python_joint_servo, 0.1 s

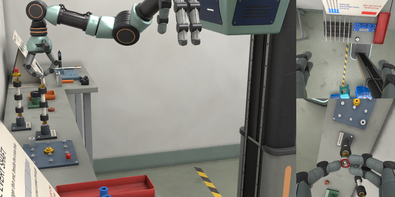R joints 30 36 74 33 -106 -29, 529 -497 1083, 0 1 -100, 94 33 0, 13, tips 0 -17 130, 12 13 131, -12 13 131. L joints 13 121 139 -59 77 -48, 315 326 1339, 0 0 -100, 0 -100 0, 126, tips 0 75 145, 12 -74 147, -12 -74 147. Torso joints 916. Base. Camera 574 1058 1436, -26 -92 -28, -96 27 0
right.servo_j([0.516, 0.636, 1.284, 0.574, -1.849, -0.509])
right.gripper.move(0.013)
right.move_thumb(0.000, -0.017, 0.130)
right.move_index(0.012, 0.013, 0.131)
right.move_middle(-0.012, 0.013, 0.131)
left.servo_j([0.224, 2.109, 2.424, -1.036, 1.338, -0.844])
left.gripper.move(0.126)
left.move_thumb(0.000, 0.075, 0.145)
left.move_index(0.012, -0.074, 0.147)
left.move_middle(-0.012, -0.074, 0.147)
torso.move(0.916)
base.move(0.000, 0.000, 0.000)

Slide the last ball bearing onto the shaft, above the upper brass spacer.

right.servo_j([0.511, 0.634, 1.281, 0.573, -1.841, -0.510])
right.gripper.move(0.000)
right.move_thumb(0.000, -0.013, 0.128)
right.move_index(0.012, 0.012, 0.130)
right.move_middle(-0.012, 0.009, 0.129)
